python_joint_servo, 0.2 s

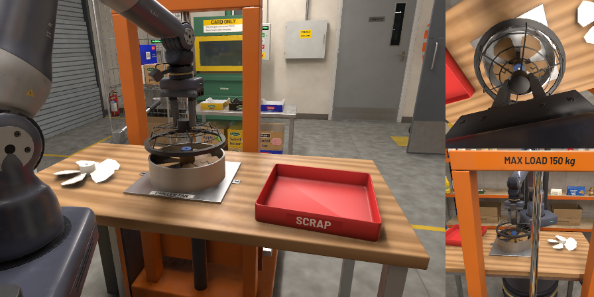R joints 44 31 84 0 64 -11, 391 -315 171, 0 -1 -100, 53 85 -1, 39. Torso joints 545. Base. Camera -437 -262 373, 93 -18 -33, -20 -98 -2
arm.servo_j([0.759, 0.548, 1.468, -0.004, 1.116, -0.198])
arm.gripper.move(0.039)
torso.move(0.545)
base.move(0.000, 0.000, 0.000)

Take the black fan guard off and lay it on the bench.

arm.servo_j([0.704, 0.546, 1.412, -0.005, 1.176, -0.143])
arm.gripper.move(0.000)
